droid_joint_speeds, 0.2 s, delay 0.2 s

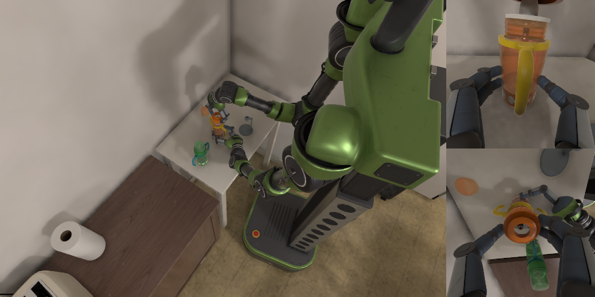R joints -11 1 108 -17 -73 -154, 526 -165 967, 0 0 -100, -97 26 0, 51, tips 0 -33 145, 12 35 147, -12 35 146. L joints -40 11 40 140 -41 -56, 517 -162 850, 90 -42 -12, -42 -91 0, 55, tips 0 36 145, 12 -37 146, -12 -36 147. Torso joints 744. Camera 158 570 2048, 21 -46 -86, -92 -39 -2

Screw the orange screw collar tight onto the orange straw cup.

[-0.16, -0.24, 0.06, -0.40, 0.43, 0.31, 0.72, 0.000, 0.000, 0.000, 0.000, 0.000, 0.000, 0.000, 0.000, 0.000, 0.00, 0.00, -0.01, 0.00, 0.00, 0.00, 0.68, 0.000, 0.000, 0.000, 0.000, 0.000, 0.000, 0.000, 0.000, 0.000, 0.000]
